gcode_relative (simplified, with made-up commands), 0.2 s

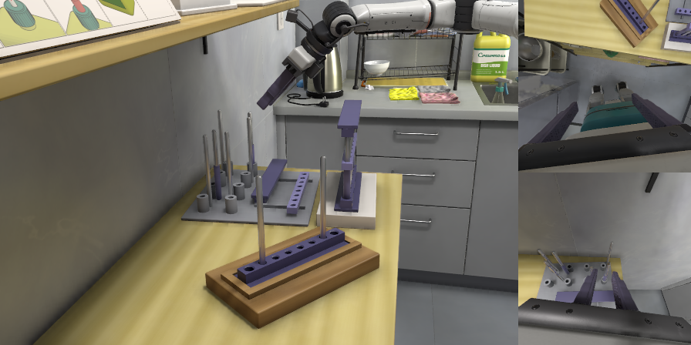R 547 -596 211, 62 -28 -73, -41 -91 0, 34. L 210 34 328, 0 0 -100, 0 -100 0, 128. Camera 600 649 493, -2 -94 -35, -100 4 -4

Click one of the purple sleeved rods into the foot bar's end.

T1 G91 G1 X11.1 Y-14.7 Z-4.0
